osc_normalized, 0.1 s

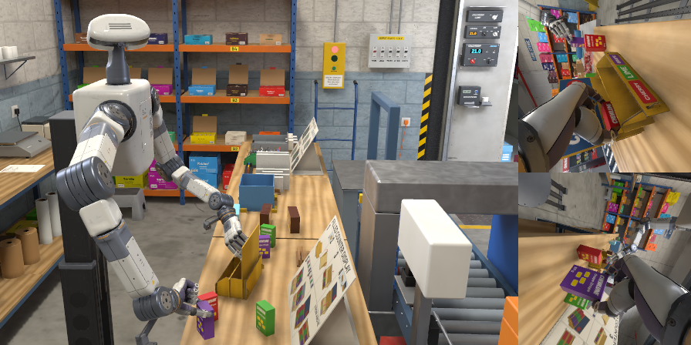R 342 -388 135, 77 40 -50, -47 88 -1, 33, tips 15 12 124, 15 78 125, 6 44 66, -10 40 58, -21 40 53. L 450 35 86, 70 -17 -69, 24 97 0, 38, tips 15 -9 124, 15 -80 126, 6 -45 63, -10 -43 56, -22 -42 51. Base. Camera 500 -1611 890, -1 96 -29, 100 1 1

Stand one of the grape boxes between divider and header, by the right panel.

[-0.032, 0.112, 0.110, 0.001, -0.004, -0.081, 0.61, 0.000, 0.000, 0.000, 0.000, 0.000, 0.000, 0.000, 0.000, 0.000, -0.003, 0.005, -0.006, -0.001, 0.003, -0.007, -0.031, 0.021, 0.065, -0.020, 0.000, 0.034, -0.13, 0.000, 0.019, 0.000, 0.000, -0.027, 0.000, 0.000, 0.003, 0.019, 0.000, 0.004, 0.013, -0.001, 0.003, 0.009, 0.000, 0.000, 0.000]
